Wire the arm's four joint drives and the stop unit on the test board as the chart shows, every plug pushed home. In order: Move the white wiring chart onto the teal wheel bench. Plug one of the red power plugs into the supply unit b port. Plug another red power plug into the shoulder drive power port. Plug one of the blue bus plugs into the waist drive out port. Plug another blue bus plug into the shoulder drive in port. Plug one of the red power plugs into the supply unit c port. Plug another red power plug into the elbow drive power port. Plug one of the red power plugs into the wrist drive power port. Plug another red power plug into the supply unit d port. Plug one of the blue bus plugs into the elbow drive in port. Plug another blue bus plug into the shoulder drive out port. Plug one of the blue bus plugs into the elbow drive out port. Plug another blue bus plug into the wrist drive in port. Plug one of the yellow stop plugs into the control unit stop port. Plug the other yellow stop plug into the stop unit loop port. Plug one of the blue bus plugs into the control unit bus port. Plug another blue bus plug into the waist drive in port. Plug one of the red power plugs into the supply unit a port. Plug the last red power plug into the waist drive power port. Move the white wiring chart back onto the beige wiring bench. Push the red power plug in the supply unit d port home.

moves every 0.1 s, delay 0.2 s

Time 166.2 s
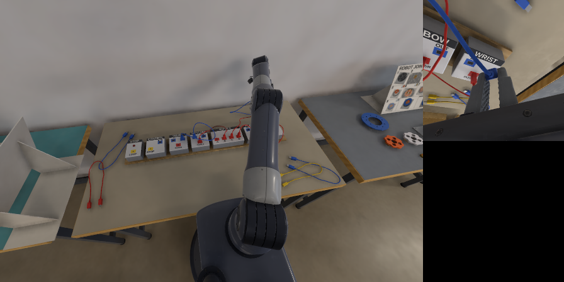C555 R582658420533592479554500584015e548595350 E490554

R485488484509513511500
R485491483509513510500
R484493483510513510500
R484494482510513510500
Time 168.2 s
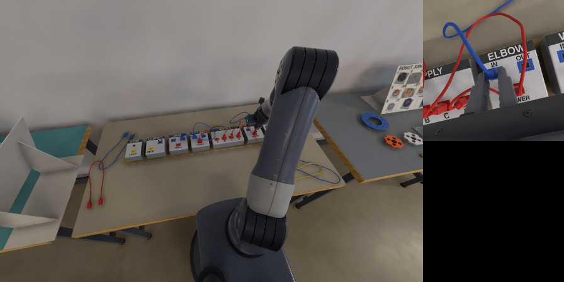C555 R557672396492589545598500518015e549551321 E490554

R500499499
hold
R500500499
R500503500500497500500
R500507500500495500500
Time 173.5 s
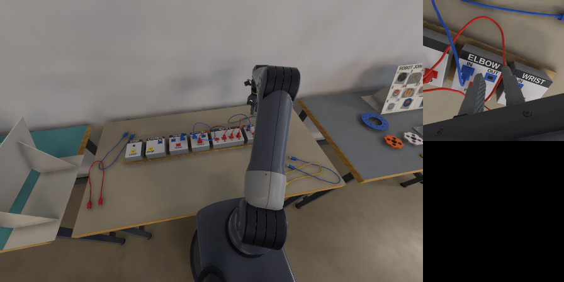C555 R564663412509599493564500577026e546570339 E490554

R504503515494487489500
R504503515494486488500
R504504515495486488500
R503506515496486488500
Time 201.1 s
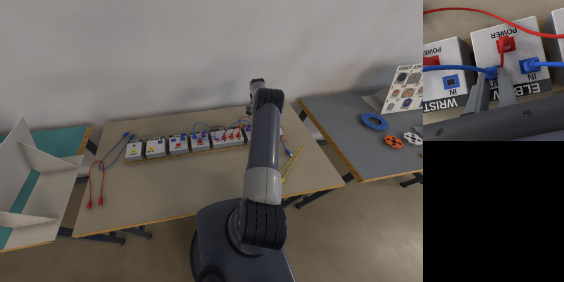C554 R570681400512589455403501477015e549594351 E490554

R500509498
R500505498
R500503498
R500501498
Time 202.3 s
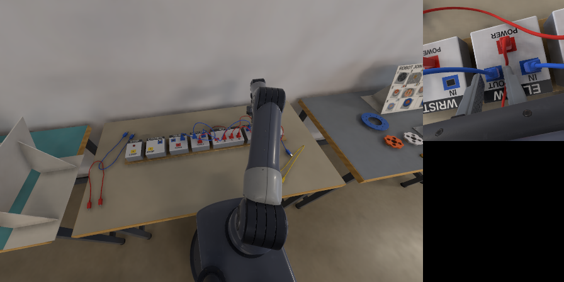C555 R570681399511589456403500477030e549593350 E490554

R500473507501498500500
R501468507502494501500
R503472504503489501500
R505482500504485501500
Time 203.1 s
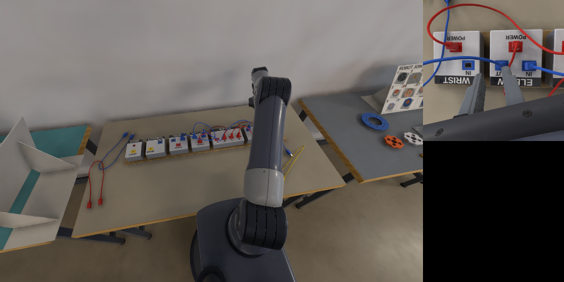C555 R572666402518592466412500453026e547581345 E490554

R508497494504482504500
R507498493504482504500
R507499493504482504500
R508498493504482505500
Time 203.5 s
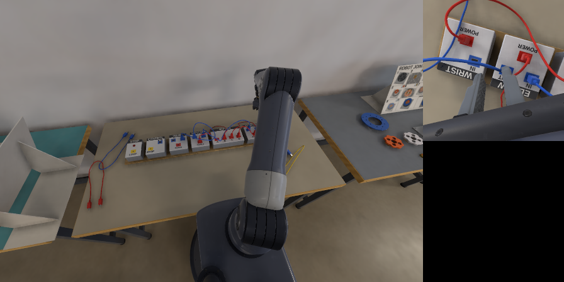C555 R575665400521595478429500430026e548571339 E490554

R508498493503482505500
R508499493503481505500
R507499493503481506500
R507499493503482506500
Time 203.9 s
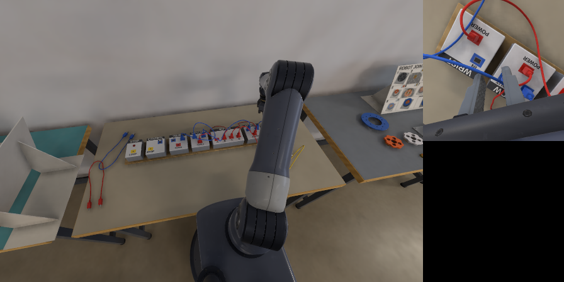C555 R578664397519598489451500413026e550564334 E490554

R508499493502482505500
R508499493501482505500
R507499493501481506500
R507499493501482506500
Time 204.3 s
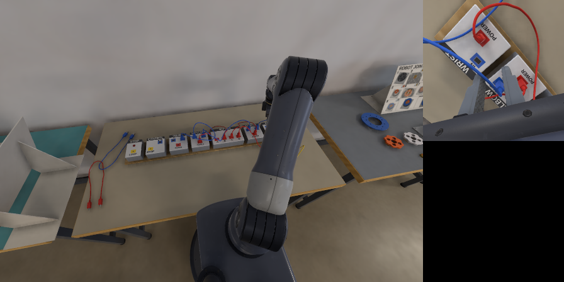C555 R582664394513599497477500403026e553559329 E490554

R507500493500482506500
R507500493500482506500
R507500493500482506500
R507500493499482506500
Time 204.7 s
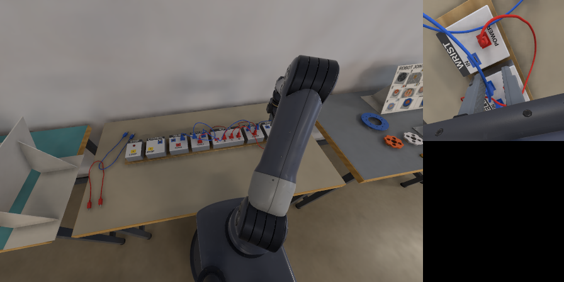C555 R585664392504600500505500400026e556558327 E490554

R507501493498481505500
R507501493498481505500
R507501492498482506500
R508501492498482506500
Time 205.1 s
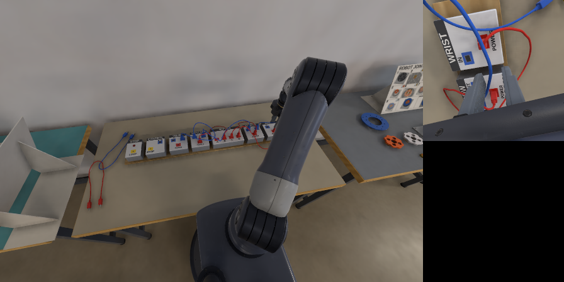C555 R588665389496600498533500405026e560559326 E490554

R507501493497482505500
R507501493497482504500
R507501493497482504500
R507502492496481504500
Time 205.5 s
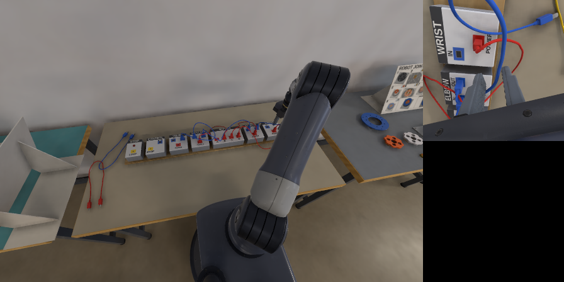C555 R591665386489599492557500418026e564561327 E490554

R507503493495481504500
R507503493495482504500
R507503493495482504500
R506503493496482503500
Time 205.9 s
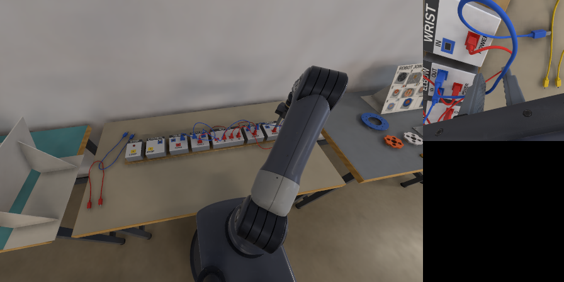C555 R594667383487598483578500438026e567565329 E490554

R506504493495482502500
R507504493495482502500
R507505493495481502500
R507505493495481501500
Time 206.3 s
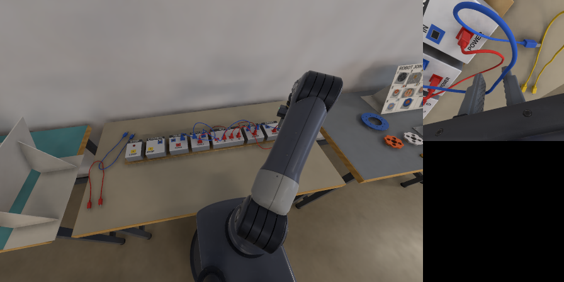C555 R597669381488595472592500461026e569570332 E490554

R506506493494481501500
R507505493494482501500
R507506493494481500500
R507506493494481499500
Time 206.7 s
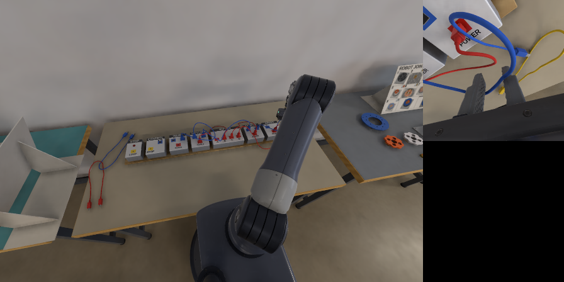C555 R599671378495593462599501488027e569574335 E490554

R506507492494481499500
R507507492494481499500
R508506492494481498500
R509507491494480498500
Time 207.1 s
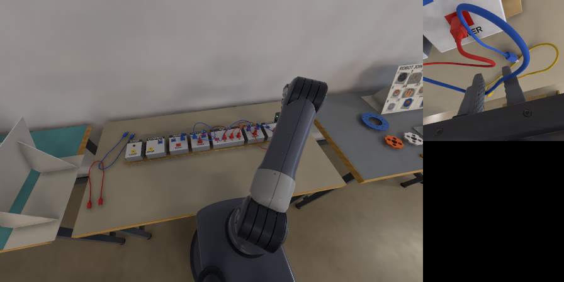C555 R601674376506589455599501515027e567577337 E490554

R510508490494480498500
R510508489494480497500
R512508487495482496500
R513510486496485497500
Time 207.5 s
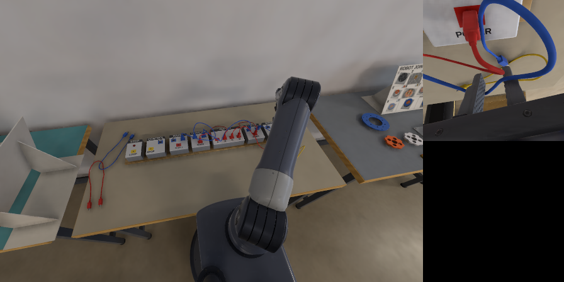C555 R603677375521585452591501541027e565579339 E490554

R512512487498489499500
R505510493
R503507495
R501503497
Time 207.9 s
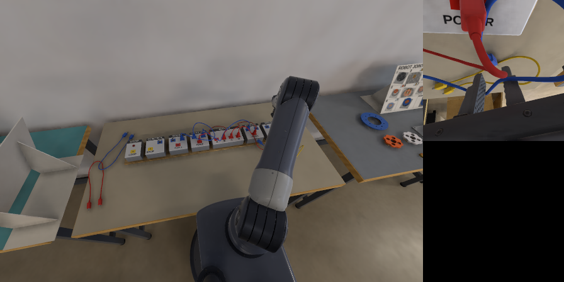C555 R606682372532582453582501557026e563578340 E490554

hold
hold
hold
hold
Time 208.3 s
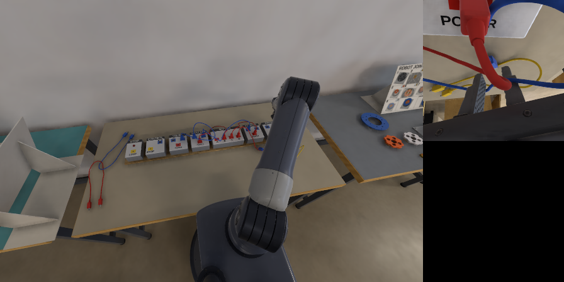C555 R607683371533582453582500557026e564579340 E490554

R500499499500500500490
R500499499500500500490
R500500499500500500490
R500500499500500499492
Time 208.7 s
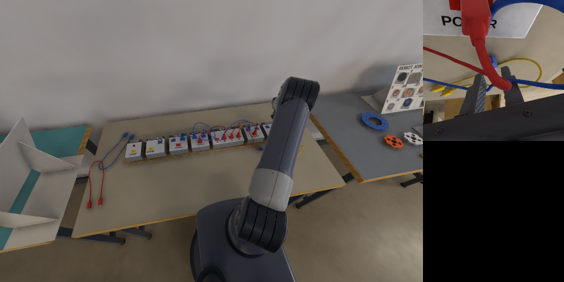C555 R607683371533582453582500557020e564579340 E490554

R500499499500500499493
hold
R500499499500500500495
hold
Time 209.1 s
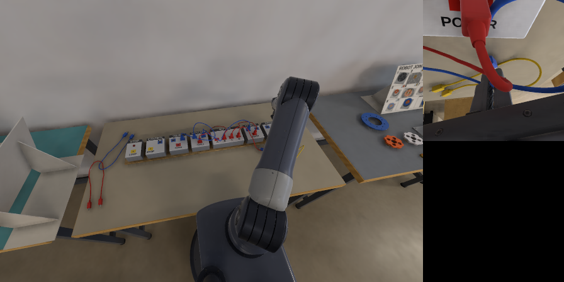C555 R607683371533582453582500557005e564579340 E490554

R500499499
R500494498
R500488496
R501481493501501501500
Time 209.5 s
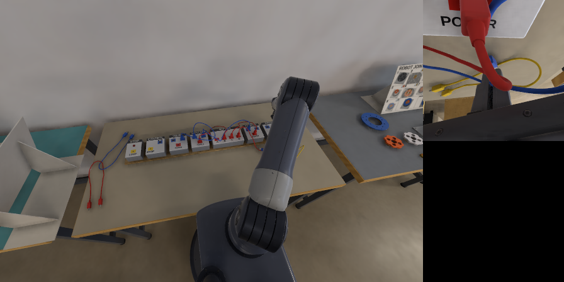C555 R607683370533582453582500557003e563579340 E490554

R500475492502502502500
R499467491505504504500
R496461490507506505500
R494458488508507505500
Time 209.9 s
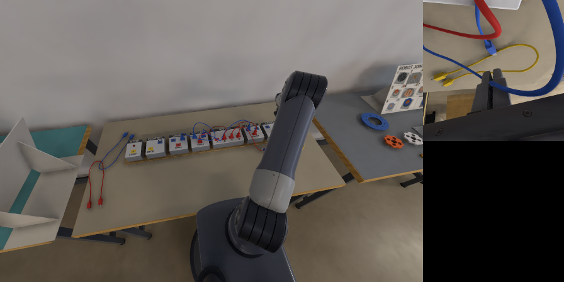C555 R607674368530584454583500556003e563572336 E490554

R493458488508507505500
R491459489509507505500
R489459489509508505500
R486461487509508504500
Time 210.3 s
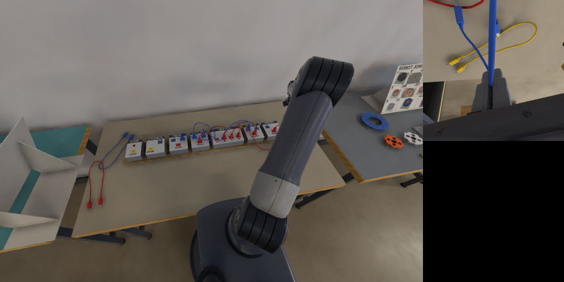C555 R604656364520591463588500547003e562557324 E490554

R482462486509507504500
R477466485509507504500
R473471484508507504500
R467478484509507504500
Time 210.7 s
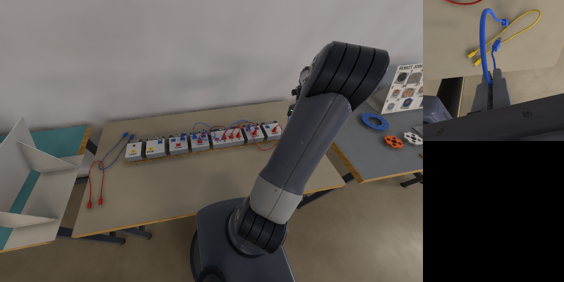C555 R598639358511596475593499537003e557544309 E490554

R462484484509507503500
R459491486509507503500
R458495487509507503500
R457498488509507503500
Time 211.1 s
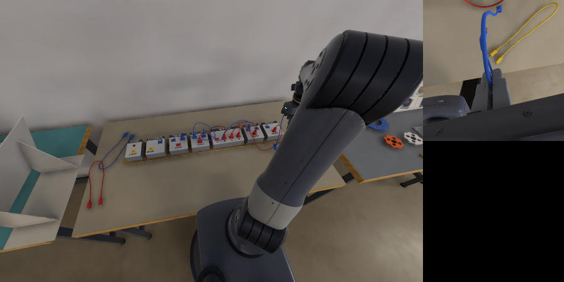C554 R583631352504599488596499527003e548535293 E490554

R457500488507505502500
R458502489504502501500
R458503489
R458505489
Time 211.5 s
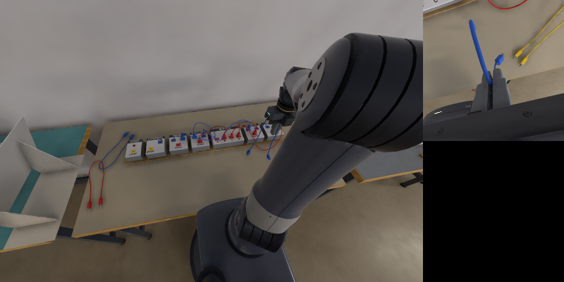C554 R564630347501600499598499518003e539530279 E490554

R459506490
R463506492
R468506493
R475505495
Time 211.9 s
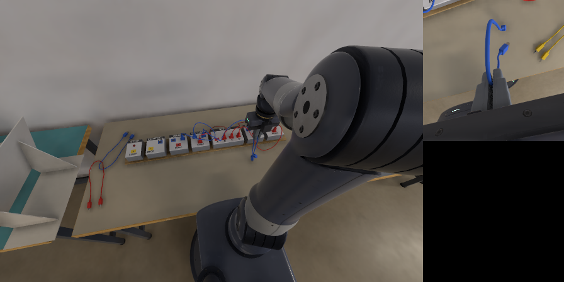C554 R545633342501600500598499518003e535529272 E490554

R481504496
R485504497
R489503497
hold
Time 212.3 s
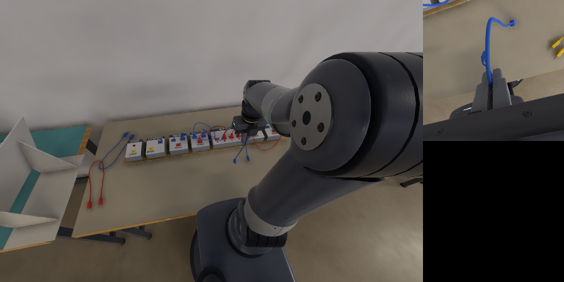C554 R535635340501600500598499518003e534529270 E490554

R499500500
hold
hold
hold
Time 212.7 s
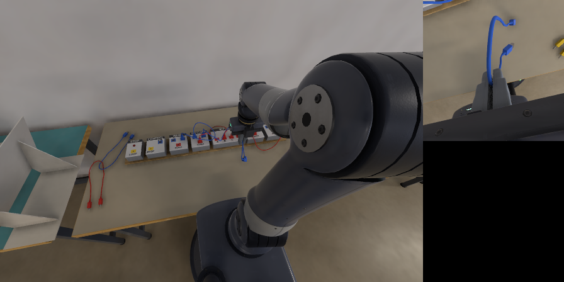C554 R533635340500600500598500518003e534529270 E490554

hold
hold
hold
R500500501
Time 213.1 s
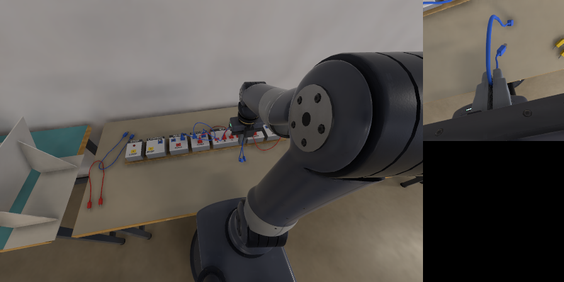C554 R533635340500600500598500518003e534529270 E490554

hold
hold
hold
hold
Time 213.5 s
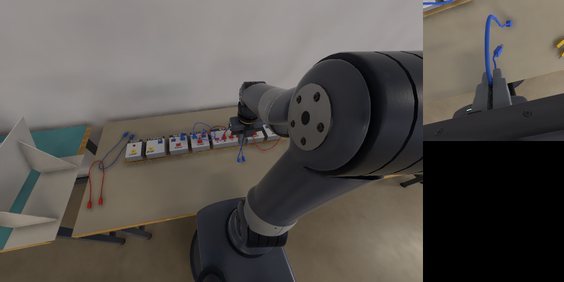C554 R533636340500600500598500518003e534529270 E490554

hold
hold
hold
hold
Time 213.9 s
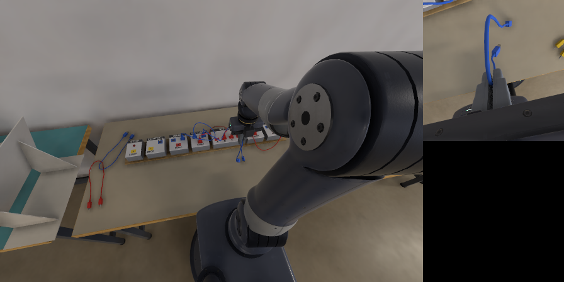C554 R533636340500600500598500518003e534529270 E490554

hold
hold
hold
hold
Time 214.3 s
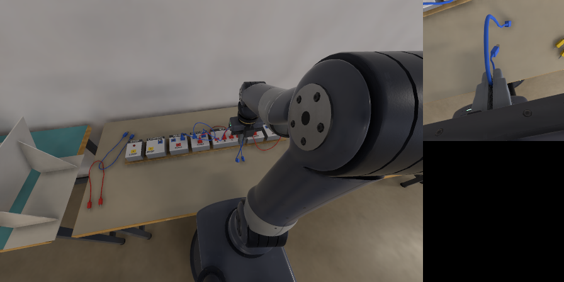C554 R533636340500600500598500518003e534529270 E490554

hold
R501500499
R500504497
R499508494
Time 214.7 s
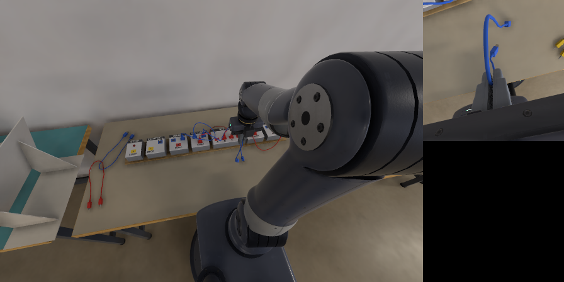C554 R533636340500600500598500518003e534529270 E490554

R498513490
R496518488
R491524485
R486529483
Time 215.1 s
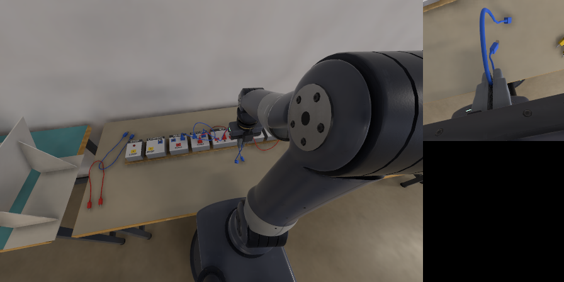C554 R532640337500600500598500518003e534529270 E490554

R481530484
R478528487
R474526490500501501500
R472525493
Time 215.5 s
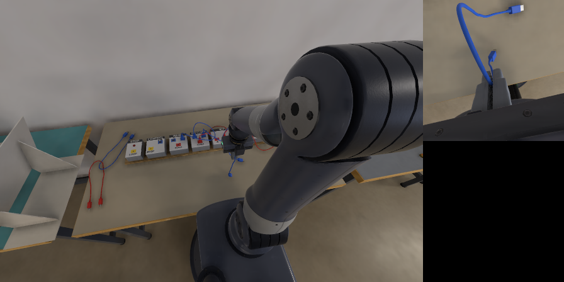C554 R525652330501600500598499518003e533530275 E490554

R471524495
R470524496
R471524497
R471525499
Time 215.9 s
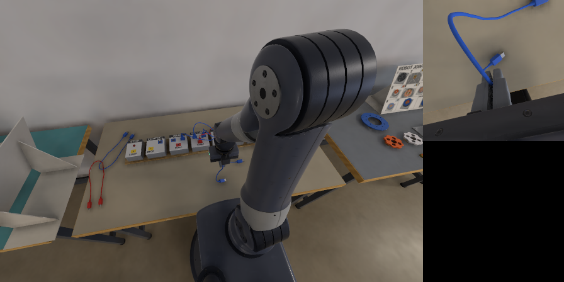C554 R512664327501600500598500517003e527532286 E490554

R472526500
R473528500
R476529500
R479530500
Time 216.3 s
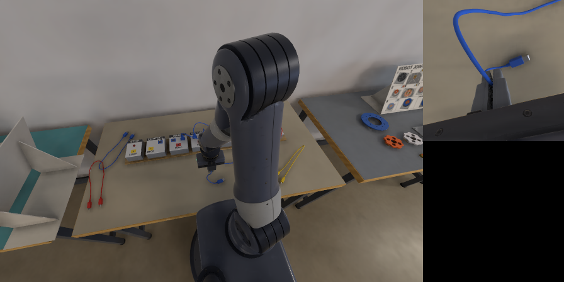C554 R500675327500600500598500517003e516537298 E490554

R485529500
R490526500
R494522499
R496518499
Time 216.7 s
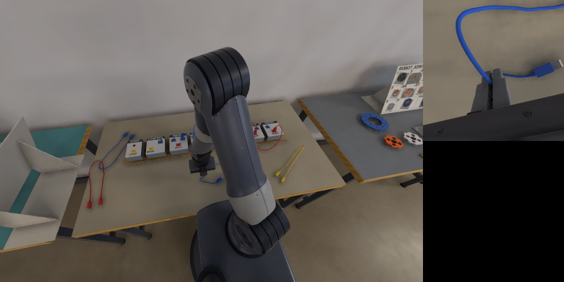C555 R491688327500600500598500517003e504547309 E490554

R498513500
R500510500
hold
R501502500
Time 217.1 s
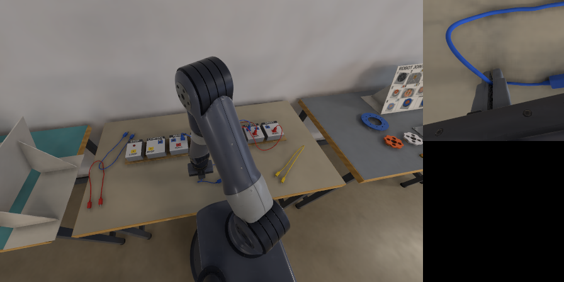C555 R490696327500600500598500517003e498553315 E490554

R501500500
hold
hold
hold
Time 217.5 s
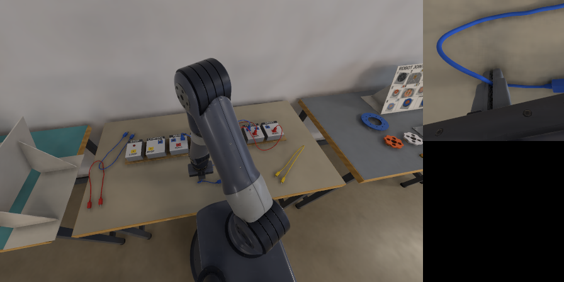C555 R490697327500600500598500517003e497555316 E490554

hold
R501499499500500500529
hold
hold
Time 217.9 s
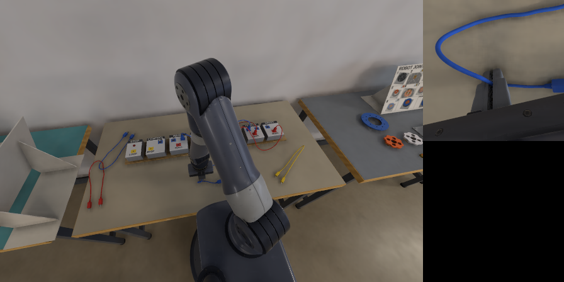C555 R490697327500600500598500517003e497555316 E490554

R501500500
hold
hold
R500498500
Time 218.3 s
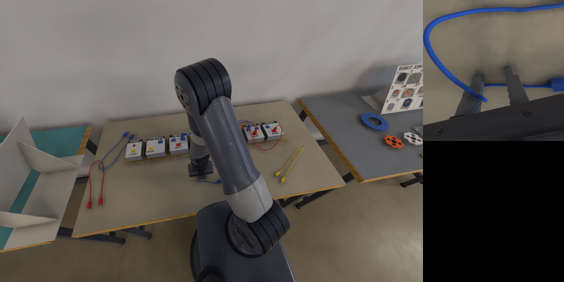C555 R490697327500600500598500517032e497555316 E490554

R500488500
R501478500500499500500
R502472500497496499500
R503472501494492498500
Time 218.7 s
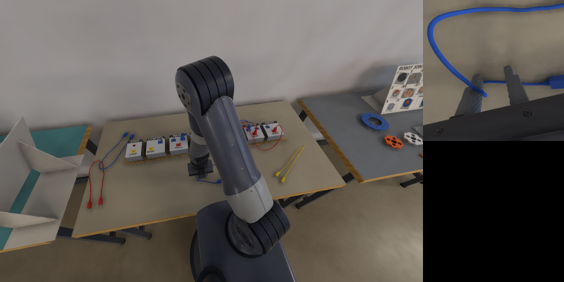C555 R490693327500600500598500518032e499553314 E490554

R503477502492488498500
R503484502490486497500
R504489503489486496500
R506490504490486496500
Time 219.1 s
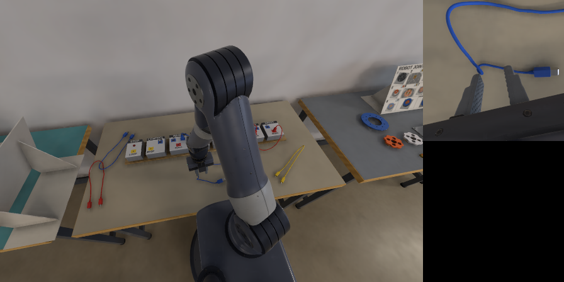C554 R490683328503600491595500531032e505546308 E490554

R508492505490485495500
R509495507490485494500
R510497508491486494500
R510498508492486494500
